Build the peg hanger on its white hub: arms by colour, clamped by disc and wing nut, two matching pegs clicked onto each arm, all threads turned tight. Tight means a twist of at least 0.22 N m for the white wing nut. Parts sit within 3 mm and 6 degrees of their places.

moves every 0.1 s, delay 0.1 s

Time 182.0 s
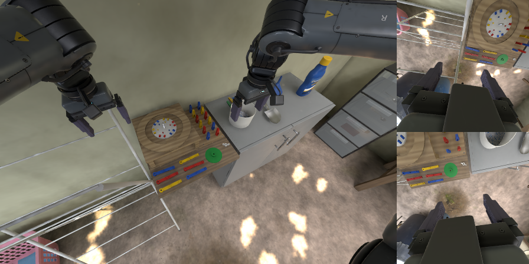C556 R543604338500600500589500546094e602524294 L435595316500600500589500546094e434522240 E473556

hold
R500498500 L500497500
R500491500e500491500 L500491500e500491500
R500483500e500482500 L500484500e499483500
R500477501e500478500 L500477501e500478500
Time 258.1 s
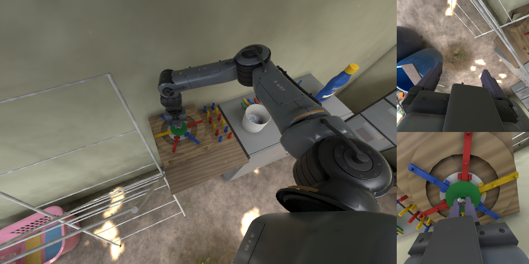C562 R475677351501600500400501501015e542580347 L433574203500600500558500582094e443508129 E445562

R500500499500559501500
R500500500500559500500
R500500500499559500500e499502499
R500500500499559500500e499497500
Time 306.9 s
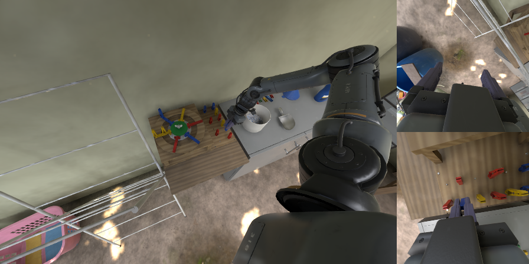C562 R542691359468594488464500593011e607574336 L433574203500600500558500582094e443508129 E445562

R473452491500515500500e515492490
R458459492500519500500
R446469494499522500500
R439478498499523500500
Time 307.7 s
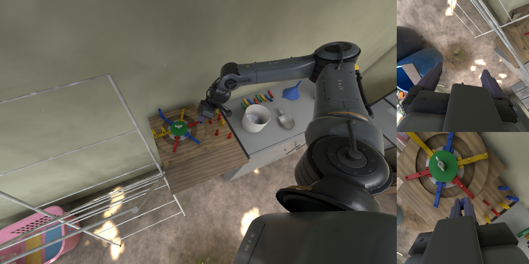C562 R500667357467594508525500597011e596574342 L433574203500600500558500582094e443508129 E445562

R438496510500522500500
R441498512500520500500
R445500513500516500500
R456502514500510500500
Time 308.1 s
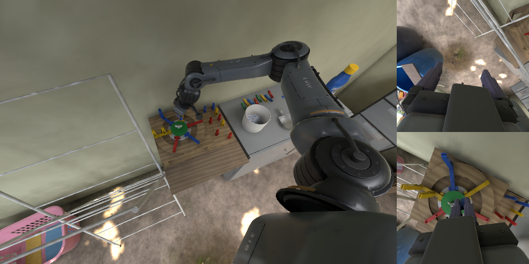C562 R474665361471594518554500584011e568578349 L433574203500600500558500582094e443508129 E445562

R468504513501505500500
R481505510e479501498
R491506506500501500500e489499499
R497503503
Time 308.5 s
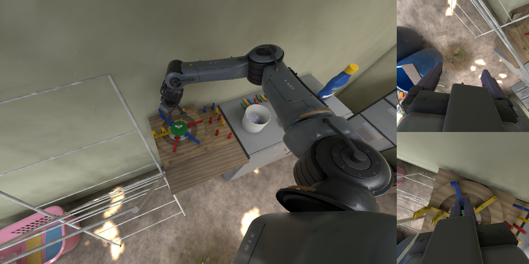C562 R461667366473594521560500580011e551580348 L433574203500600500558500582094e443508129 E445562

hold
hold
hold
R497502496
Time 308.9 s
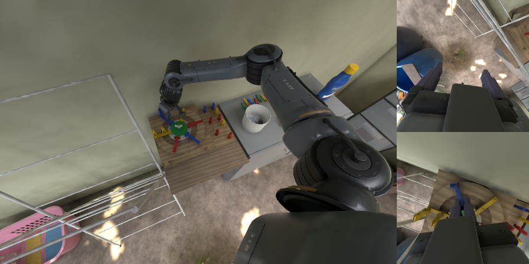C562 R461667367473594521561500580011e550580348 L433574203500600500558500582094e443508129 E445562

R494504492
R494505492
R496506495
R498507498
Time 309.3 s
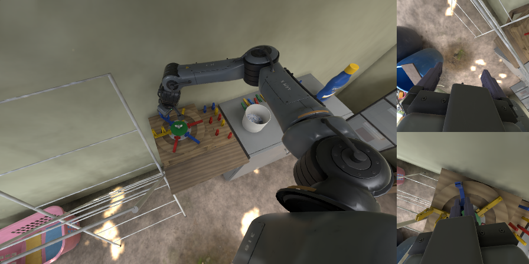C562 R459669364473594521561500580011e548581348 L433574203500600500558500582094e443508129 E445562

R499508499
R500511500
R501515499
R501515499
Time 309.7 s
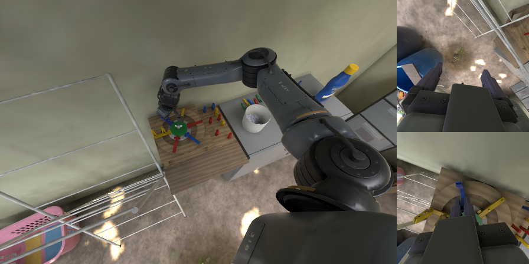C562 R458672364473594520561500580011e547582347 L433574204500600500558500582094e443508129 E445562

hold
hold
R501510499
R501509499
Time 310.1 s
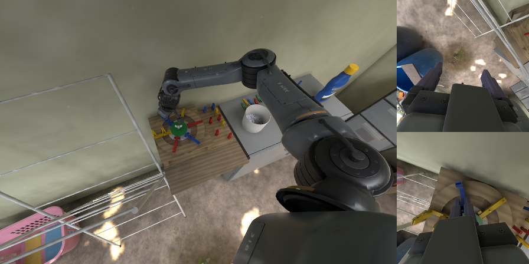C562 R458673364473594521561500580011e547583347 L433574204500600500558500582094e443508128 E445562

R501503499
R501498499
R501497499
R501497500500500500500
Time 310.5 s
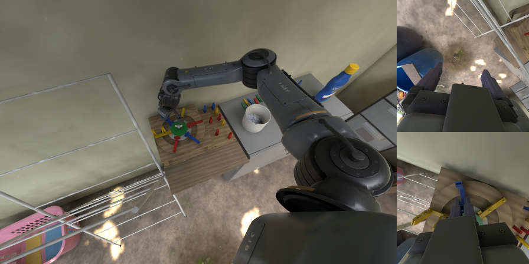C562 R458672364473594521561500580011e547583347 L433574203500600500558500582094e443508129 E445562

hold
hold
hold
R500500500
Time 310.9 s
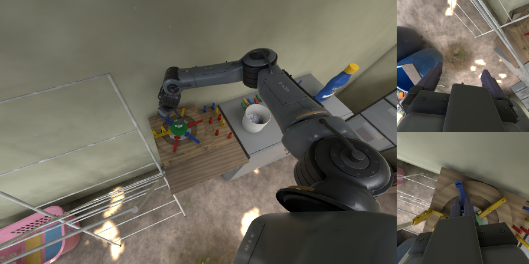C562 R458672364472594521561500580011e548583347 L433574203500600500558500582094e443508129 E445562

R500502500500500500519
hold
hold
hold
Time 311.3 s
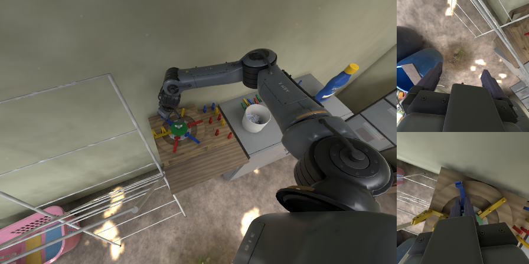C562 R458672364472594521561500580012e547583347 L433574203500600500558500582094e443508129 E445562

hold
hold
R500499500
R501490499500499500500
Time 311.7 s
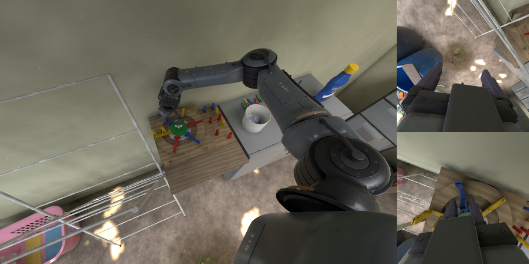C562 R458672364472594521561500580030e547583347 L433574203500600500558500582094e443508129 E445562

R502480498500497500500
R508470496500493499500
R518465493500489499500e525481505
R535473493500483500500e543484504
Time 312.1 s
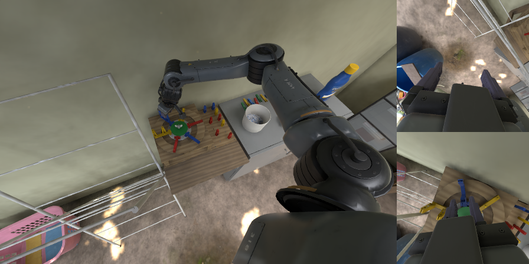C562 R461662362471594519554500584030e551580348 L433574203500600500558500582094e443508129 E445562

R551487496499479500500e560489501
R558503499499476500500e561494496
R557514503500474500500
R555522507500473500500
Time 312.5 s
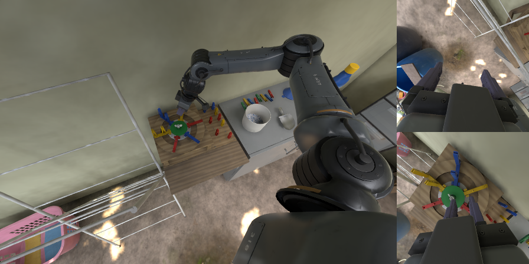C562 R482657361467594509524500597030e573573349 L433573203500600500558500582094e443508129 E445562

R553526510500473500500
R551530514500474500500
R548532516500476500500
R543534518500479500500
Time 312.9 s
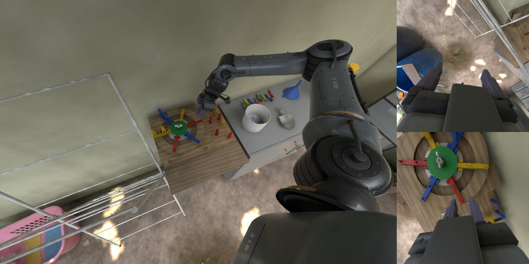C562 R505670366466594495485500599030e591574344 L433573203500600500558500582094e443508129 E445562

R535535519500482500500
R523533518500488499500
R512528514501494500500
R505520508501497500500
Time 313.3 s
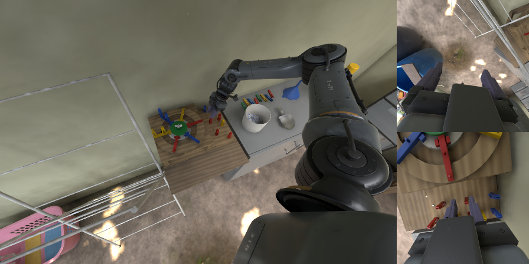C562 R519684374468594487463500593030e591577344 L433573203500600500558500582094e443508129 E445562

R502512503
hold
R499501500
hold
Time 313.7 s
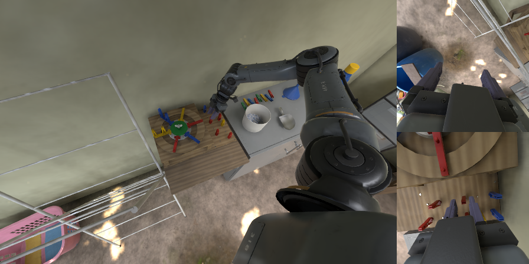C562 R519689375468594487461500592030e589579344 L433573203500600500558500582094e443508129 E445562

hold
R500509500500501500500
R500518500500502500500
R500521499e490507502
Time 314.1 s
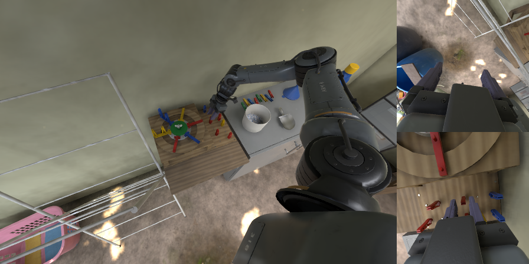C562 R519691375468594487462500592030e588580344 L433573203500600500558500582094e443508129 E445562

R500519500e489505502
R500514501
R500508500500500500470
R501503500
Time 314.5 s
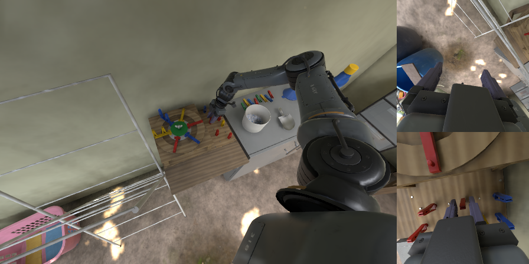C562 R519700375468594487463500593030e584584345 L433575203500600500558500582094e443508129 E445562

hold
hold
hold
hold
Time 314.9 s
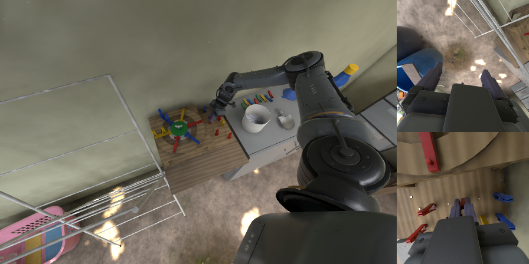C562 R519700375468594487463500593012e584584345 L433574203500600500558500582094e443508129 E445562

R500499500
R500494500
R500486500
R499476500500498500500
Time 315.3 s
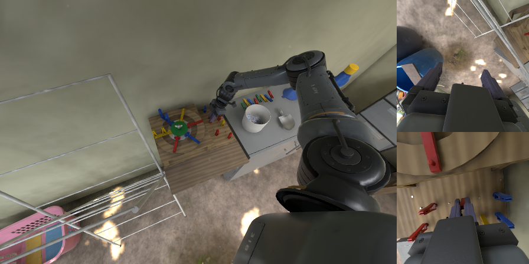C562 R519698375468594487463500593011e584584345 L433574203500600500558500582094e443508129 E445562

R499466498500495500500
R495453494500490500500
R490446487499485500500
R480449477499480500500
